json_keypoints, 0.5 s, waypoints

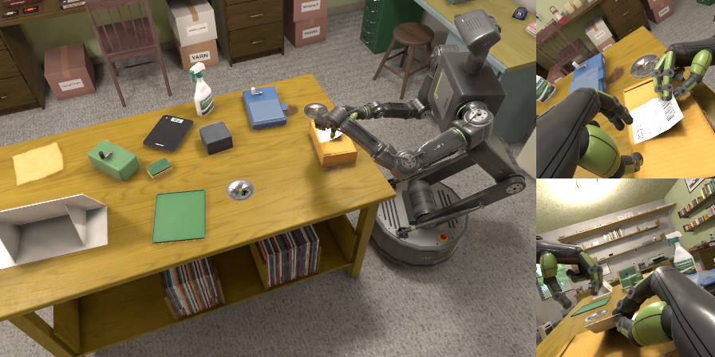R 499 -6 871, 56 79 -24, 76 -38 52, 0, tips 15 41 123, 23 49 125, 7 53 123, -10 43 56, -22 42 51. L 557 79 914, -10 -10 -99, -37 93 -5, 39, tips 15 -20 125, 23 -74 126, 6 -74 125, -10 -40 66, -21 -39 59. Base. Camera 764 1362 2125, 3 -65 -76, -100 -1 -3
{"right": {"points": [432.1, -101.5, 899.7, 491.8, -2.6, 865.8, 507.0, -10.2, 876.3], "thumb": [14.7, 40.9, 123.2], "index": [23.3, 48.5, 124.8], "middle": [6.6, 53.4, 123.5], "ring": [-10.0, 43.1, 56.1], "little": [-21.8, 41.7, 50.9]}, "left": {"points": [569.6, 90.9, 1033.0, 546.2, 106.3, 912.7, 568.2, 51.8, 915.8], "thumb": [14.9, -19.9, 124.6], "index": [23.3, -73.8, 125.7], "middle": [6.1, -73.7, 125.2], "ring": [-9.9, -40.0, 65.9], "little": [-21.3, -39.2, 59.4]}, "base": [0.0, 0.0, 0.000]}

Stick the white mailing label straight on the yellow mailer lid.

{"right": {"points": [431.7, -101.1, 901.3, 490.8, -2.2, 866.2, 506.6, -10.0, 876.9], "thumb": [17.3, 48.7, 120.3], "index": [21.1, 41.3, 121.7], "middle": [5.5, 49.2, 121.4], "ring": [-10.2, 42.6, 55.7], "little": [-21.5, 41.7, 50.8]}, "left": {"points": [586.6, 28.8, 979.1, 563.3, 52.5, 860.1, 579.8, -4.6, 860.3], "thumb": [15.4, -19.6, 124.8], "index": [23.3, -74.3, 125.4], "middle": [6.1, -74.5, 125.3], "ring": [-9.5, -39.9, 65.4], "little": [-21.7, -39.4, 59.4]}, "base": [0.0, 0.1, 0.000]}
